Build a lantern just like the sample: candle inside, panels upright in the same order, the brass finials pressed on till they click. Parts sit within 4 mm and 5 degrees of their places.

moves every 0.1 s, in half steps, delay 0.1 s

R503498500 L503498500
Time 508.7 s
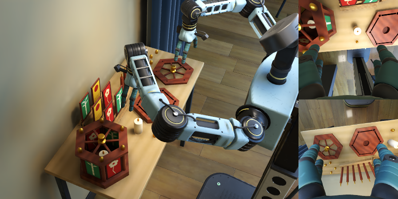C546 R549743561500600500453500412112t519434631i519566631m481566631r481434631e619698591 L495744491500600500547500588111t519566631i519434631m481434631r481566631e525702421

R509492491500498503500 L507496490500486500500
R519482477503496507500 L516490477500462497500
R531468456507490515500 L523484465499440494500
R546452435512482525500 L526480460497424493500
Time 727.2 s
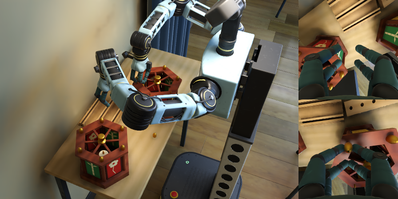C546 R499766537500600500547500588011t519487631i519514631m481506627r481494628e539705602 L468757497500600500578500563028t518522631i519478631m481478631r481522631e501696429

hold
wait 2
R503502500
R504504498
R504508498
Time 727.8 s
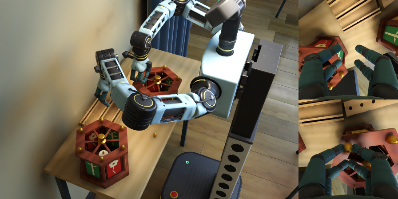C546 R499766538500600500547500588011t519487631i519514631m481506627r481494628e540705602 L468757497500600500578500563028t518522631i519478631m481478631r481522631e501696429

R503510500
R503512500
R502514501
R503514502
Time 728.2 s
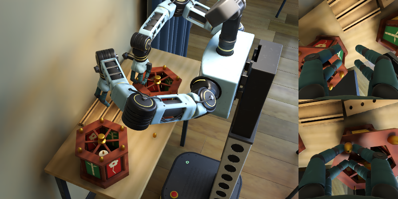C546 R499768537500600500547500588011t519487631i519514631m481506627r481494628e539706602 L468757497500600500578500563028t518522631i519478631m481478631r481522631e501696429

R503514502
hold
hold
hold
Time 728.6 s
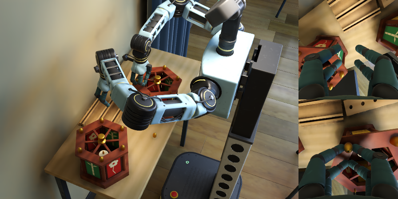C546 R499770537500600500547500588011t519487631i519514631m481506627r481494628e539707602 L468757497500600500578500563028t518522631i519478631m481478631r481522631e501696429

hold
Rt500507497i500488495m500495498r500505498
Rt500502499i500496498m500498499r500502499
Rt500499500i500501500m500501500r500499500
Rt500497500i500503500m500503500r500497500
Rt500496500i500504500m500504500r500496500
Rm500504500r500496500
Rm500504501r500494501
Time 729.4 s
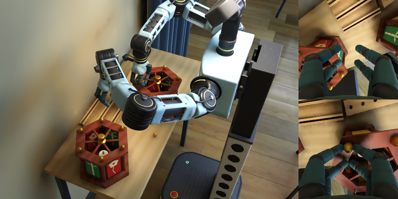C546 R499770537500600500547500588017t519484631i519517631m481509628r481492628e539707602 L468757497500600500578500563028t518522631i519478631m481478631r481522631e501696429

Rt500499500m500506502r500493502
Rt500499500m500507502r500493502
R502492501m500506502r500494502
R502482501
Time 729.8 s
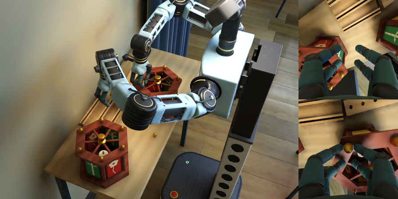C546 R499770537500600500547500588021t519481631i519519631m481515629r481485629e539707602 L468757497500600500578500563028t518522631i519478631m481478631r481522631e501696429

R502470501m500503501r500497501
R503460502m500502501
R503464502
R503472502
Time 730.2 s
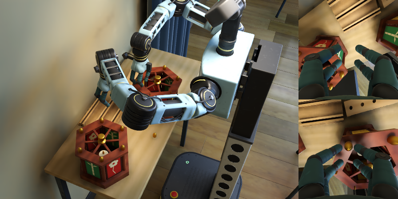C546 R499767537500600500547500588022t519481631i519519631m481519631r481481631e539705602 L468757497500600500578500563028t518522631i519478631m481478631r481522631e501696429

hold
hold
hold
Rt500504500i500496500m500495500r500504500
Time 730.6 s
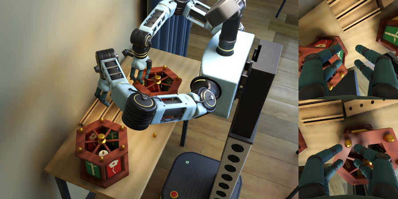C546 R499763538500600500547500588022t519481631i519519631m481519631r481481631e540704602 L468757497500600500578500563028t518522631i519478631m481478631r481522631e501696429

hold
R504498501t500504500i500496500m500495500r500504500
Rt500504500i500496500m500495500r500504500
Rt500504500i500496500m500495500r500504500
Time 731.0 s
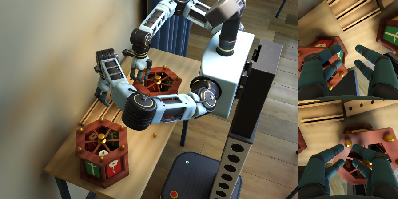C546 R499763537500600500547500588015t519485631i519516631m481515631r481484631e540704602 L468757497500600500578500563028t518522631i519478631m481478631r481522631e501696429

Rt500504500i500496500m500495500r500504500
R502498501t500504500i500496500m500495500r500504500
Rt500504500i500496500m500495500r500504500
Rt500504500i500496500m500495500r500504500
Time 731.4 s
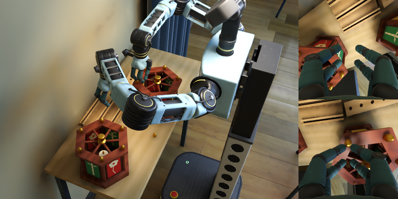C546 R499763537500600500547500588006t519489631i519512631m481510631r481488631e540704602 L468757497500600500578500563028t518522631i519478631m481478631r481522631e501696429

Rt500504500i500496500m500495500r500504500
Rt500504500i500496500m500497500r500504500
Ri500496500r500505500
R504502501t500508496i500487494m500486493r500513494
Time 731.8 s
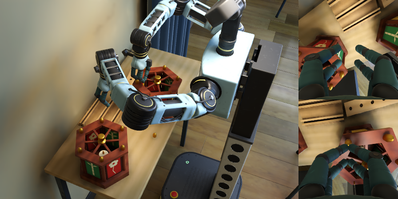C546 R499763537500600500547500588000t519494631i519508631m481506632r481492631e540704602 L468757497500600500578500563028t518522631i519478631m481478631r481522631e501696429

R503506502t500513493i500480489m500478488r500520489
R503508502t500507497i500490495m500488495r500510495
R502510501t500502499i500496498m500495498r500504498
R502512501
R503516500t500502499i500496498r500504498
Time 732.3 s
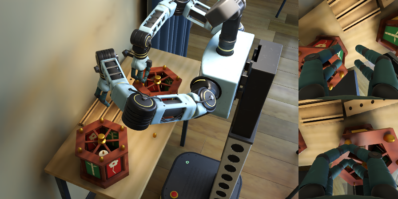C546 R499764538500600500547500588000t519495631i519507631m481505631r481493631e540704602 L468757497500600500578500563028t518522631i519478631m481478631r481522631e501696429

R504518501t500504498i500493497m500491496r500508496
R504522501i500493497
R503526502
R503526502
